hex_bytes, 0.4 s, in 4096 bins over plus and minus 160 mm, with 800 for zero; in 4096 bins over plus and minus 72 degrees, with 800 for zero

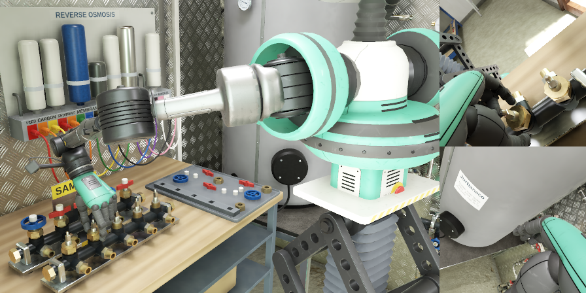R 449 111 1272, 0 100 -1, -13 1 99, 96, tips 15 -12 123, 21 106 124, 4 106 125, -13 107 122, -28 104 102. L -293 511 861, 0 100 0, -77 0 64, 29, tips 15 -16 125, 15 -77 125, 6 -43 74, -10 -41 65, -22 -39 59. Base. Camera 597, 0 32 95, 100 -1 0

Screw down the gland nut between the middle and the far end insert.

8008008008008008000008008008008008008008008008008008008008008008007FB8007DA7FB803402B4280080080080080080080080080080080D803800800800800800800
